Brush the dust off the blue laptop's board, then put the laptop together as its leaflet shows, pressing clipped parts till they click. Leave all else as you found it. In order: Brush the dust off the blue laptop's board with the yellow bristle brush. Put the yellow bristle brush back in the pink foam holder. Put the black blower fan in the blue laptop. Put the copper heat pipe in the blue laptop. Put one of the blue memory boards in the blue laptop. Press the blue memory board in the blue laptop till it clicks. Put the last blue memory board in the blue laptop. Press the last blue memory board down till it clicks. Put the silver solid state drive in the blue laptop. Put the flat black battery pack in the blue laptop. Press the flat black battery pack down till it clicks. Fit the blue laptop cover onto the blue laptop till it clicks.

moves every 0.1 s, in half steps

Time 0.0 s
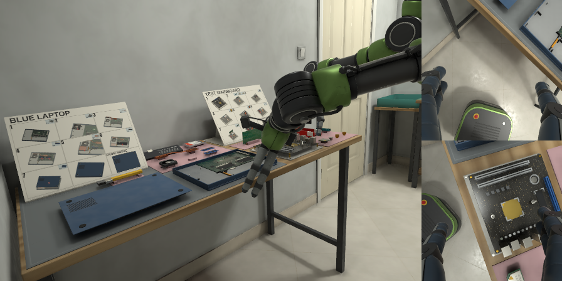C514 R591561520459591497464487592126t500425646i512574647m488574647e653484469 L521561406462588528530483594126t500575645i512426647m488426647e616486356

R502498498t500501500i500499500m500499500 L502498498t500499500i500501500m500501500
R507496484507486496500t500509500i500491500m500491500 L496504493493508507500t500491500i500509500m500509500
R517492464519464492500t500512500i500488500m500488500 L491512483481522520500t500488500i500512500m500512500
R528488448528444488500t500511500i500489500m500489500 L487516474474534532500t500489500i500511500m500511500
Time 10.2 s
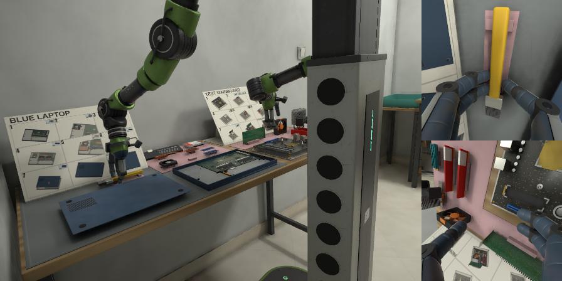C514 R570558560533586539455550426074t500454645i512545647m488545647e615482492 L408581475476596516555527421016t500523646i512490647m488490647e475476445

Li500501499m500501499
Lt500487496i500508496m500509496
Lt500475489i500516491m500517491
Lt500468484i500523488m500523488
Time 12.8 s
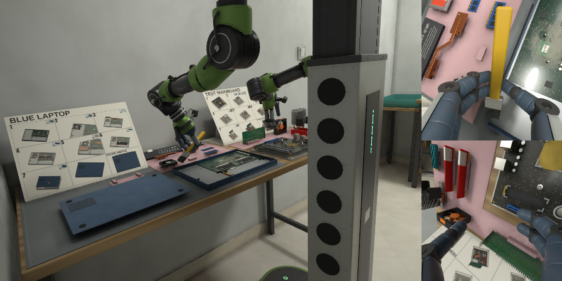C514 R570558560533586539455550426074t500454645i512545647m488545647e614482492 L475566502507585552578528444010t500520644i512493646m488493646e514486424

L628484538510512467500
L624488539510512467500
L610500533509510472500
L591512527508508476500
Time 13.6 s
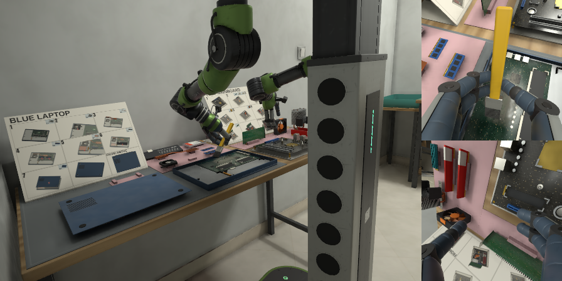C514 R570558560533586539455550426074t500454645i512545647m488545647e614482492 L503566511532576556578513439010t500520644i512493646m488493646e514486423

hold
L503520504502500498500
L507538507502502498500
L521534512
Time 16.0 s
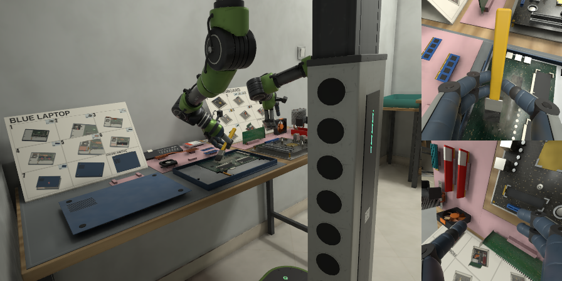C514 R570558560533586539455550426074t500454645i512545647m488545647e614482492 L505571513534575557578512438010t500520644i512493646m488493645e512486427

L554502514
L550502515
L540502519
L525502522
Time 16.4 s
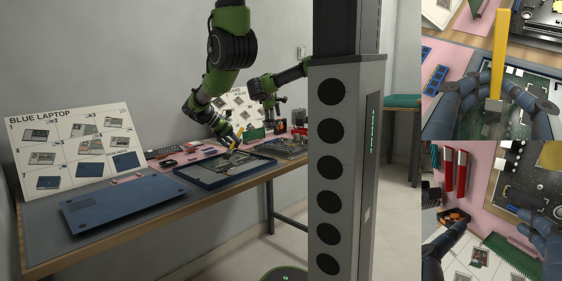C514 R570558560533586539455550426074t500454645i512545647m488545647e614482492 L514572516533576556578512438010t500520644i512493646m488493645e512486426

L509500527
L493498536
L483492546m500520491
L485466536
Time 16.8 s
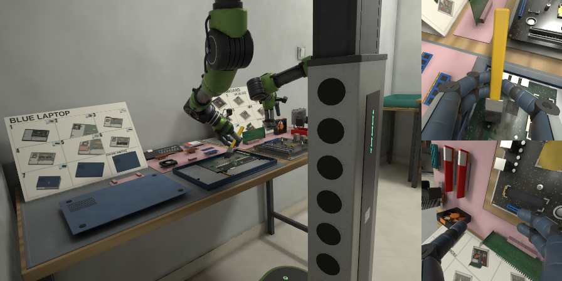C514 R570558560533586539455550426074t500454645i512545647m488545647e614482492 L514571522533575556578512438010t500520644i512493646m488494645e510486431

L492446510
L483454475
L465480448
L450502432i500523487m500521488
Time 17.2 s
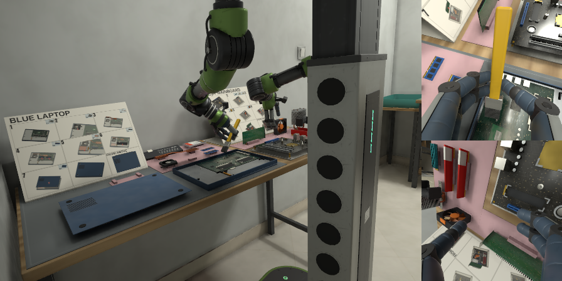C514 R570558560533586539455550426074t500454645i512545647m488545647e615482492 L511565521534575556578512438010t500520644i512493646m488493646e512486428

L446514433
L462530452
L486544478
L515536501
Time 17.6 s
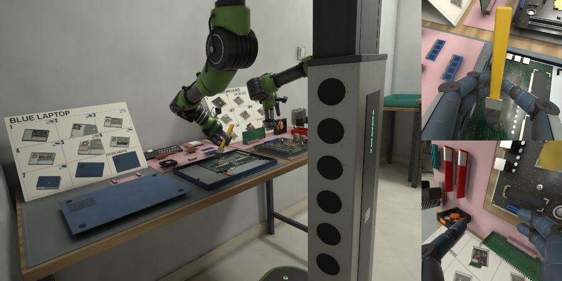C514 R570558560533586539455550426074t500454645i512545647m488545647e614482492 L504569512534575557578512438010t500520644i512493646m488493646e512486426

L536518515
L548504517
L554502514
L550502515
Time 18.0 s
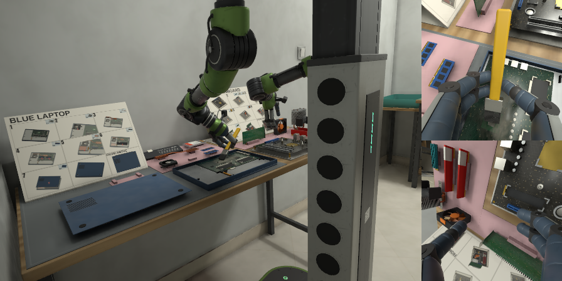C514 R570558560533586539455550426074t500454645i512545647m488545647e614482492 L511571515533576556578512438010t500520644i512493646m488493645e512486426

L540502519
L525502522m500520490
L509500527
L493498536
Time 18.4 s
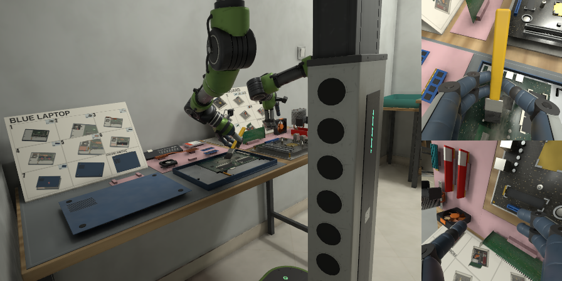C514 R570558560533586539455550426074t500454645i512545647m488545647e614482492 L516572518533576556578512438010t500520644i512493646m488494645e512486428

L483492546
L485466536
L491446508
L488454460
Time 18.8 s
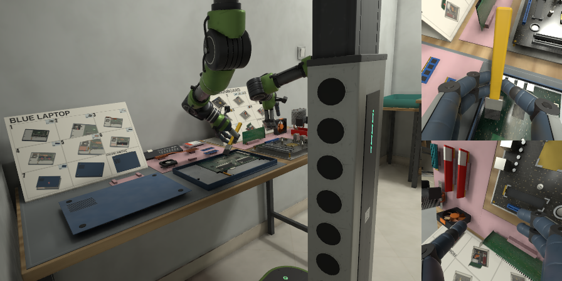C514 R570558560533586539455550426074t500454645i512545647m488545647e614482492 L513567525534575556578512438010t500520644i512493646m488493645e510486432

L475478415
L466502388
L464510387
L474508419
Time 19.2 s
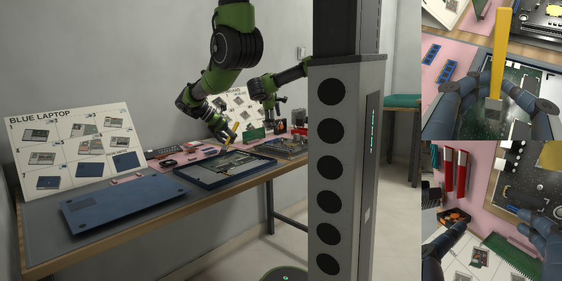C514 R570558560533586539455550426074t500454645i512545647m488545647e615482492 L508565509534575557578512438010t500520644i512493646m488493645e516486420

L486504458
hold
hold
hold
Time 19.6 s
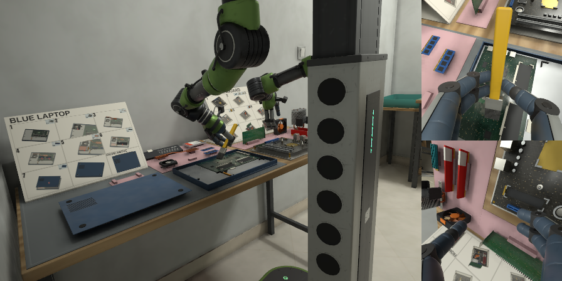C514 R570558560533586539455550426074t500454645i512545647m488545647e614482492 L506566504534575557578512438010t500520644i512493646m488493645e518486418

hold
L502522502500502498500
L505538507501502494500
L518538519
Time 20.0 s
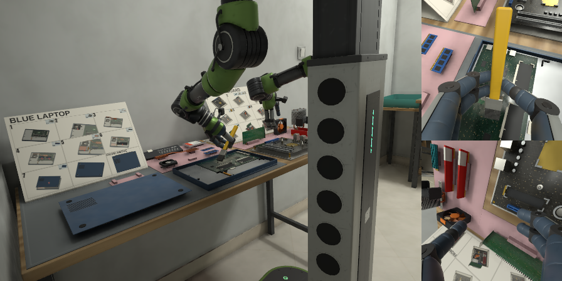C514 R570558560533586539455550426074t500454645i512545647m488545647e614482492 L507569504535575556577511437010t500520644i512493646m488493645e516486420

L533520532
L545506540
L549500543
L551502543
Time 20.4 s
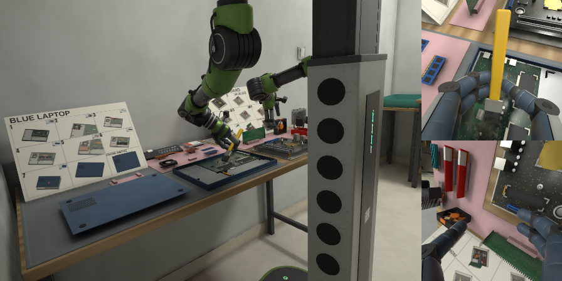C514 R570558560533586539455550426074t500454645i512545647m488545647e614482492 L513571510536574556577510437010t500520644i512493646m488493645e514486423

L551504543
L553502543
L551498543
L537498546
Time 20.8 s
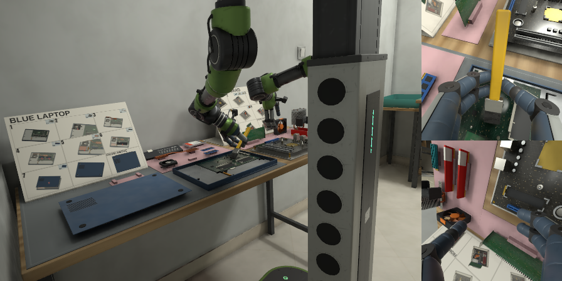C514 R570558560533586539455550426074t500454645i512545647m488545647e614482492 L522572518536575556577510437010t500520644i512493646m488493645e513486426

L519494545
L503470526m500519491
L492448500
L473454467
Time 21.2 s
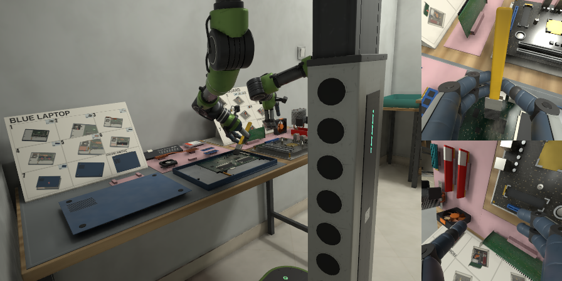C514 R570558560533586539455550426074t500454645i512545647m488545647e614482492 L524568523536574556577510437010t500520644i512493646m488493645e512486429

L454476444
L441498430
L437506429
L435508429
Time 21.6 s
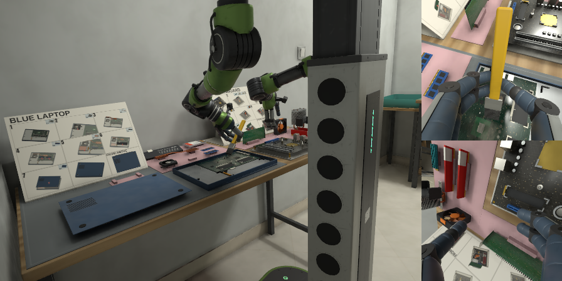C514 R570558560533586539455550426074t500454645i512545647m488545647e614482492 L515565513537574557577510437010t500520644i512493646m488493645e514486422

L440512434
L459526455
L484538479
L512534508
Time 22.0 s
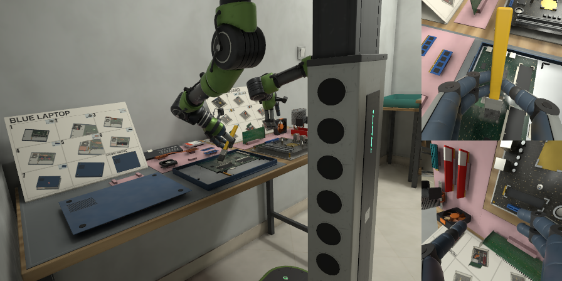C514 R570558560533586539455550426074t500454645i512545647m488545647e614482492 L507569505537573557577510437010t500520644i512493646m488493645e516486420

L530522527
L541514535
L547504542
L551502543
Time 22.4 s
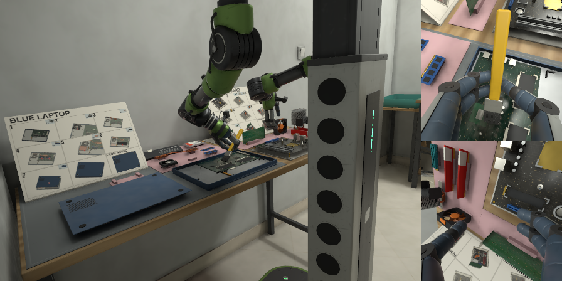C514 R570558560533586539455550426074t500454645i512545647m488545647e614482492 L512572509536574556577510437010t500520644i512493646m488493645e514486423

L551504543
L554502545
L552498545
L538496548
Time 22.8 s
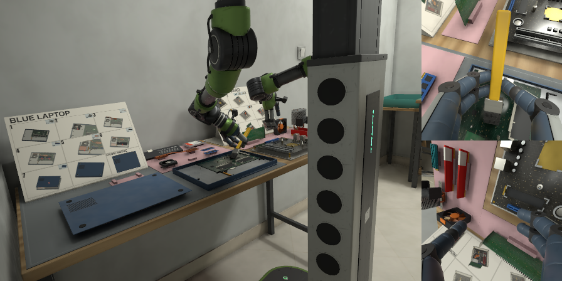C514 R570558560533586539455550426074t500454645i512545647m488545647e614482492 L522572518536575556577510437010t500520644i512493646m488493645e513486427

L521492545
L503470526
L492448500
L471454467
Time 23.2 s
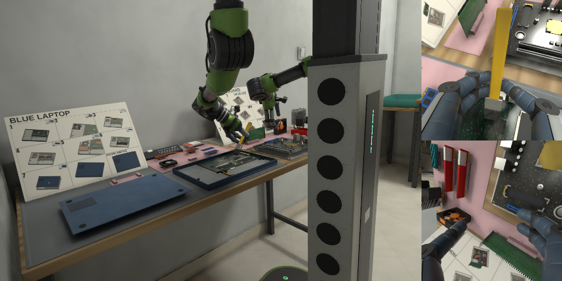C514 R570558560533586539455550426074t500454645i512545647m488545647e614482492 L524568524536574556577510437010t500520644i512493646m488493646e512486429

L454476444
L441498430
L437506429
L435508429
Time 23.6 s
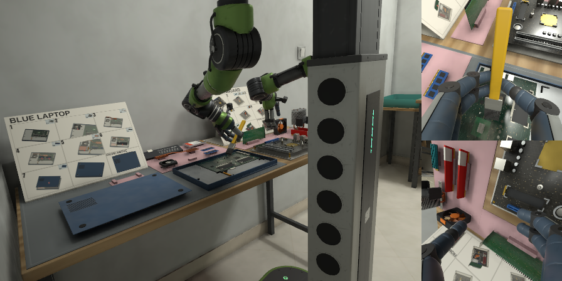C514 R570558560533586539455550426074t500454645i512545647m488545647e614482492 L515565513537574557577510437010t500520644i512493646m488493646e514486422

L440512432
L460526453
L484540479
L512536508
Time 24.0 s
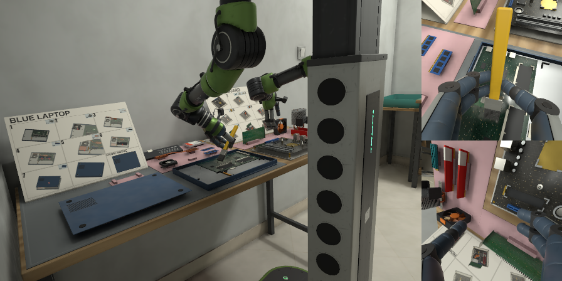C514 R570558560533586539455550426074t500454645i512545647m488545647e614482492 L507569504537574557577510437010t500520644i512493646m488493646e516486420

L530520529
L545506540i500524486m500520490
L549502543
L551502543
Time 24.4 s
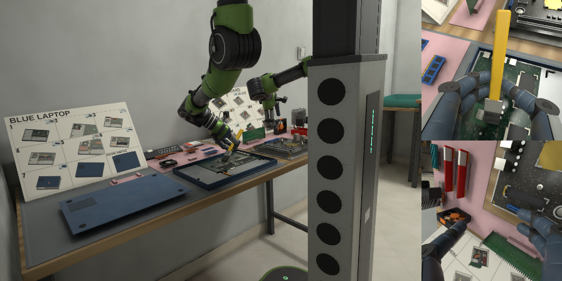C514 R570558560533586539455550426074t500454645i512545647m488545647e614482492 L513572510536574556577510437010t500520644i512493646m488493645e514486423

L551504543
L553502543
L551498543
L537498546
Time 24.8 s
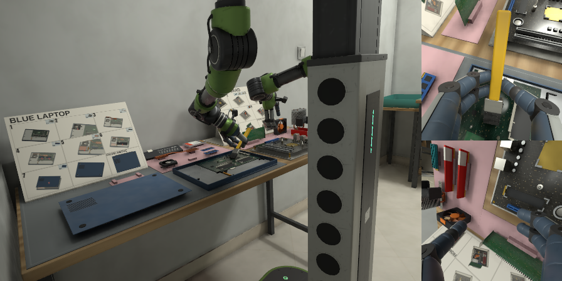C514 R570558560533586539455550426074t500454645i512545647m488545647e614482492 L522572518536575556577510437010t500520644i512493646m488493645e513486427

L519492547
L502468530
L492440510
L491444496
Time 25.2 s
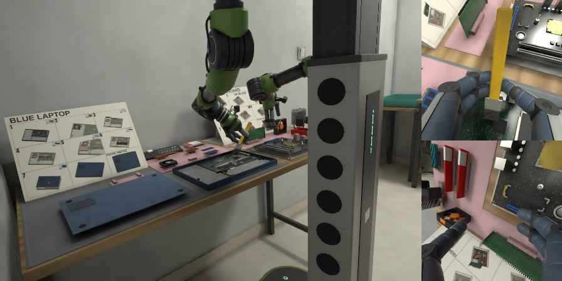C514 R570558560533586539455550426074t500454645i512545647m488545647e614482492 L523568524536574556577510437010t500520644i512493646m488493646e512486429

hold
hold
hold
hold
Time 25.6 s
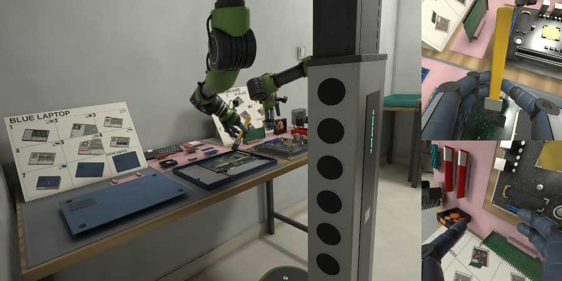C514 R570558560533586539455550426074t500454645i512545647m488545647e614482492 L523564523536574556577510437010t500520644i512493646m488493646e512486427

L461506477502502498500
L424510456
L394514437504500497500
L394518435504500497500
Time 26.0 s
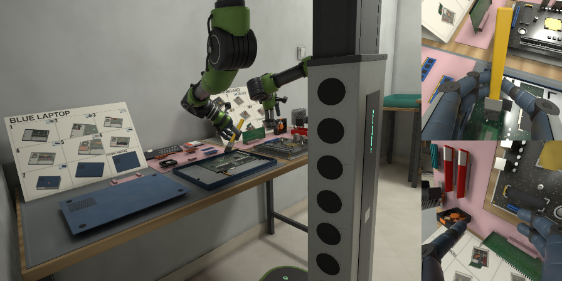C514 R570558560533586539455550426074t500454645i512545647m488545647e614482492 L513565518538573557577509437010t500520644i512493646m488493646e512486426

L426534453
L467546478
L511538502
L536518515
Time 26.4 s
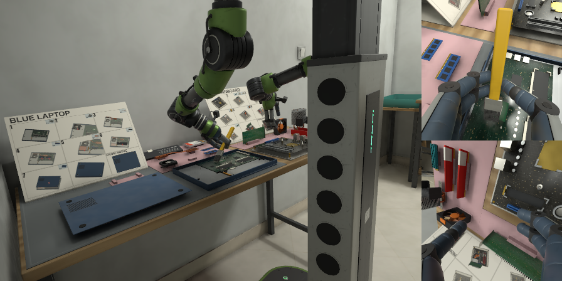C514 R570558560533586539455550426074t500454645i512545647m488545647e614482492 L504571512539572558577509437010t500520644i512493646m488493646e510486429

L551504519
L556496516
L545472512
L530448508
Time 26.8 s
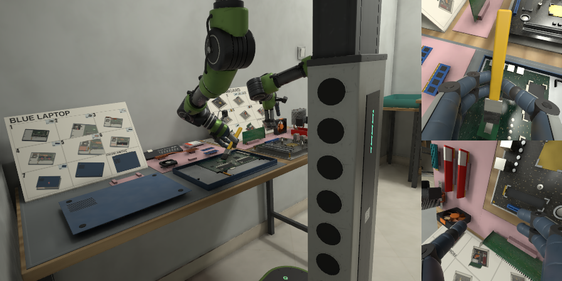C514 R570558560533586539455550426074t500454645i512545647m488545647e614482492 L512571516538573557577510437010t500520644i512493646m488493645e512486427

L515450505
hold
hold
hold
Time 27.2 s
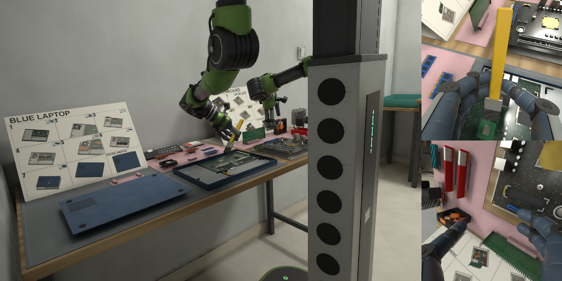C514 R570558560533586539455550426074t500454645i512545647m488545647e614482492 L514564516538572558577510437010t500520644i512493646m488493646e513486425

hold
L458502484498496509500
L417506469496492519500
L384508458495488525500
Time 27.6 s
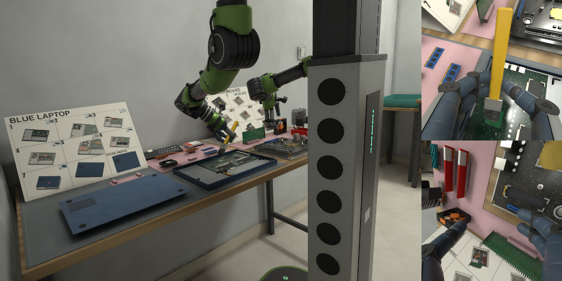C514 R570558560533586539455550426074t500454645i512545647m488545647e614482492 L506565514532575557578513439010t500520644i512493646m488493646e513486424

L375508455496488529500
L373510456494486530500
L373510456494488530500
L373510456492488530500
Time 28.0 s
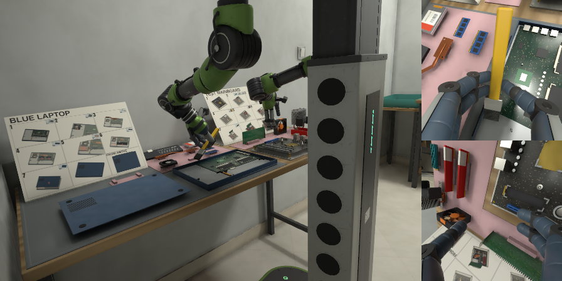C514 R570558560533586539455550426074t500454645i512545647m488545647e614482492 L484567506515581557579524444010t500520644i512493646m488493646e514486423

L373510456492490530500
L373510454490492531500
L373510454485496527500
L372510452481500526500
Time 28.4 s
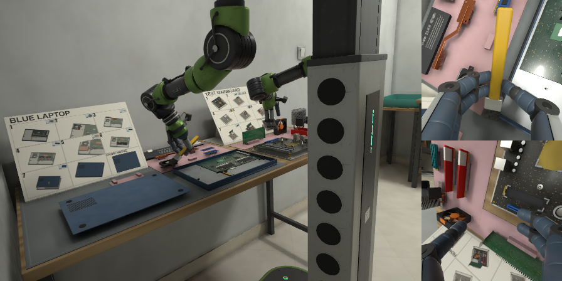C514 R570558560533586539455550426074t500454645i512545647m488545647e614482492 L462569498500586552577533445010t500520644i512493646m488493646e511486425

L372510452478504525500
L372510450474506523500
L374512449472510522500
L374510449469512520500
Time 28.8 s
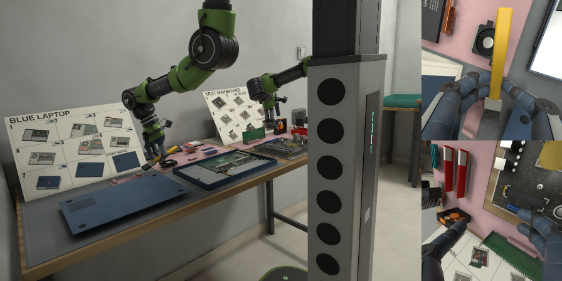C514 R570558560533586539455550426074t500454645i512545647m488545647e614482492 L440572489491592539570534437010t500520644i512493646m488493646e502485432

L374512449469512518500
L374510449467512519500
L376512451469512518500
L387520455471512518500
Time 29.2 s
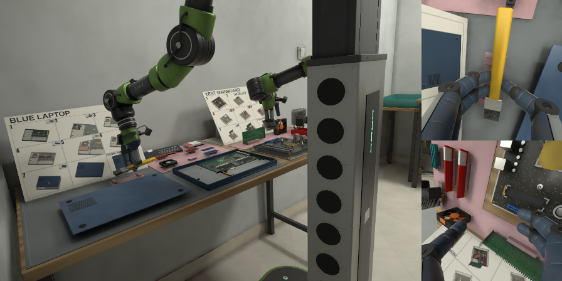C514 R570558560533586539455550426074t500454645i512545647m488545647e615482492 L418574480484596523561529426010t500520644i512493646m488493646e487481439

L405530462474510515500
L440536473482508510500
L471534485
L493524495
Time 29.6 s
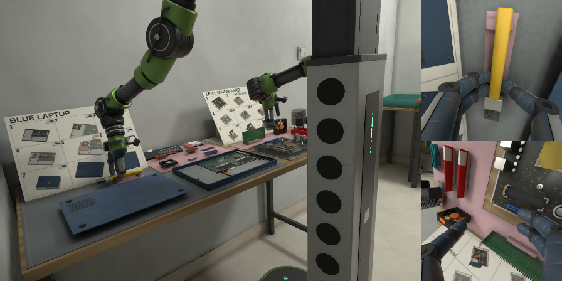C514 R570558560533586539455550426074t500454645i512545647m488545647e615482492 L408580475480597515557524421010t500520644i512493646m488493646e473474446

hold
hold
hold
hold
hold
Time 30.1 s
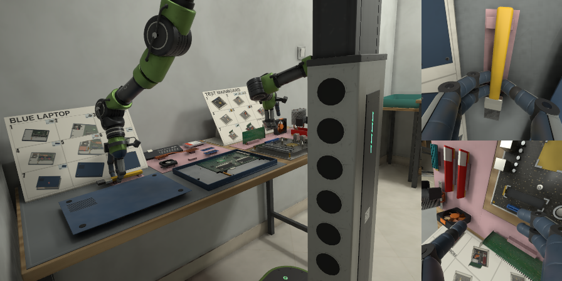C514 R570558560533586539455550426074t500454645i512545647m488545647e615482492 L408581475479597514557524421010t500520644i512493645m488493646e472473447

R467492486496492501500 Lt500486495i500513494m500511496
R433484470492482502500 Lt500499500i500501500m500500501
R407478461488474502500 Lt500501500i500499500m500498500
R402478458486472503500 Lt500502500i500497500m500497500
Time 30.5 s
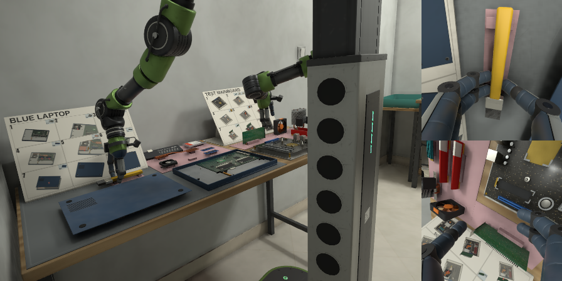C514 R561556556529588538461547421074t500454645i512545647m488545647e614483496 L408581475479597514557524421013t500522645i512492646m488493646e472473447

R402476456486474501500 Lt500502500i500496500m500495500
R400476456486474501500 L504496499t500508500i500487500m500486501
R402476456486474503500 L507470493t500519500i500477500m500474501
R402478458484474503500 L511438484502502500500t500526500i500471501m500466500
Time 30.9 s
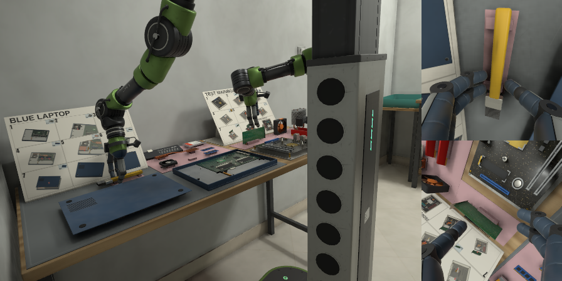C514 R543552549523591535475541412074t500454645i512545647m488545647e608484501 L408580475479597514557524421032t500530645i512481646m488481646e473474446

R402476458484474503500 L513416473506508499500t500528500i500469500m500468500
R402476456486472503500 L512410467511516496500t500524500i500472500m500473500
R402476456486472503500 L500422467517530493500t500513500m500484500
R402478458486472503500 L486436472522540489500t500503500
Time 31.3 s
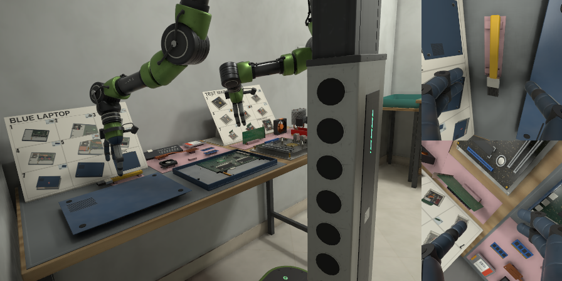C514 R526549541516594531489533406074t500454645i512545647m488545647e600486503 L410566470483596521550527418096t500560645i512448647m488447647e484481438

R401476460486474503500 L476448472524548489500t500497500
R401476460486474503500 L475452468525550491500
R400476458486474503500 L478452461523552493500
R402476458486472503500 L483452454522554496500
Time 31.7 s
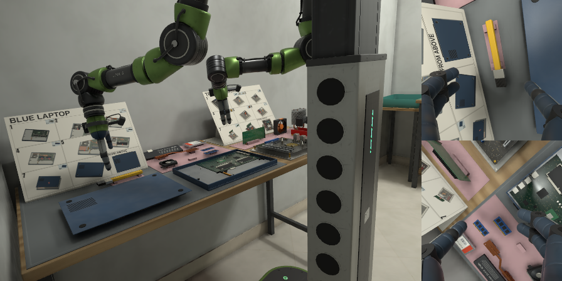C514 R508545534511596525504525403074t500454645i512545647m488545647e589486504 L406558466497592538527538411096t500557645i512444646m488445646e483481434

R402476458486472503500 L486452448520554498500
R402476458486472503500 L488452439518556500500
R402476458486474503500 L491454433516556501500
R402476458486474503500 L492454426515556503500
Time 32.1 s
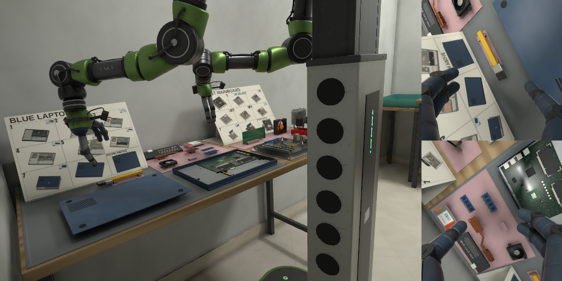C514 R491541526507598519520518404074t500454645i512545647m488545647e577485503 L403550456512587547498548412096t500557645i512444646m488445646e482481430

R402476460486474503500 L494456420511556504500
R402476460486474503500 L497456413509556506500
R402476460484474503500 L500458406505558507500
R402476460485472505500 L503458402504558507500
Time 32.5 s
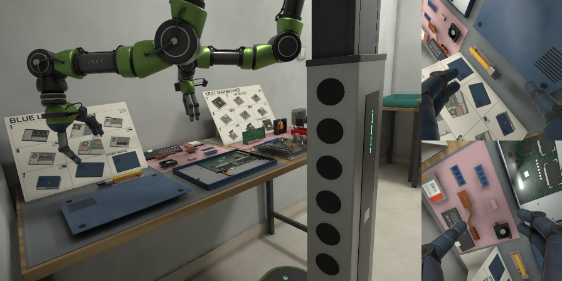C514 R473537519504599512534510407074t500454645i512545647m488545647e564483502 L403542441525585547468553421096t500557645i512444646m488445646e481480425

R402476460487472505500 L504460395502558508500
R402476460487472505500 L505462391500558508500
R402476458486474503500 L506464385496556509500
R407476461486476503500 L507466389494554509500
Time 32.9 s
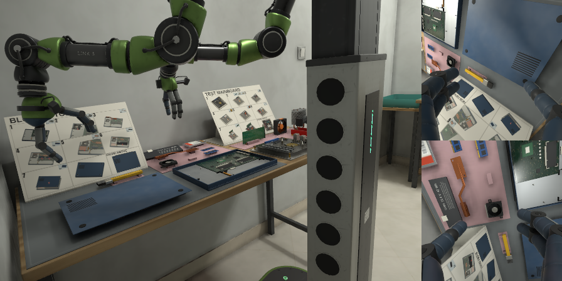C514 R456534511501600504549503413074t500454645i512545647m488545647e550478501 L403536423535586536441551437096t500557645i512444646m488445646e480480421

R435482472490482502500 L505474420495538507500
L504486458
hold
hold
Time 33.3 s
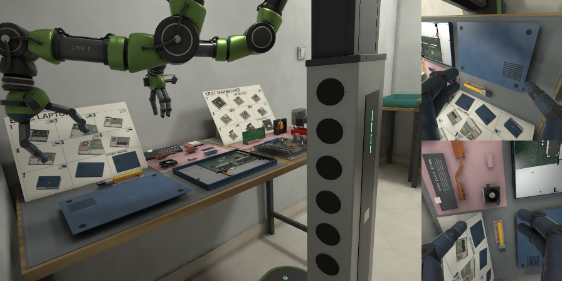C514 R447532507501600500556500417074t500454645i512545647m488545647e544474500 L404533412538588528430548447096t500557645i512444646m488445646e481480419

hold
hold
hold
hold
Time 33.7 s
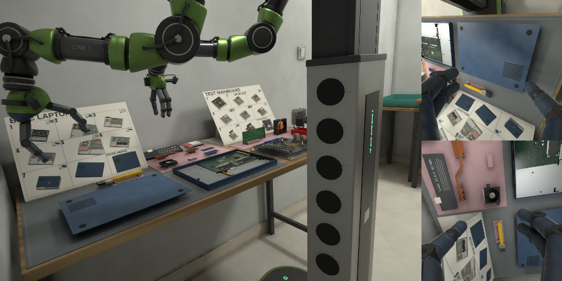C514 R448532508500600500556500417074t500454645i512545647m488545647e544474500 L404533412538588528430548447096t500557645i512444646m488445646e481480419

R504498499
hold
hold
hold
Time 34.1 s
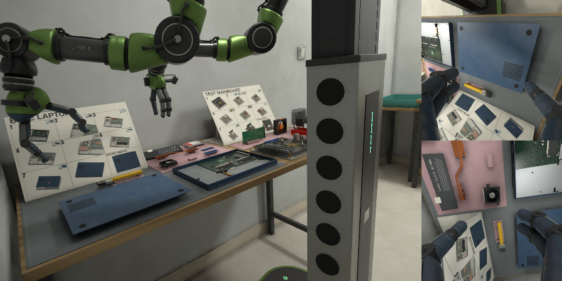C514 R448532507500600500556500417074t500454645i512545647m488545647e544475500 L404533412538588528430548447096t500557645i512444646m488445646e481480419

hold
hold
R502502500 L502502500
R502512500e498512500 L502512500e498514500
R504528499e498530500 L504526499e498530500
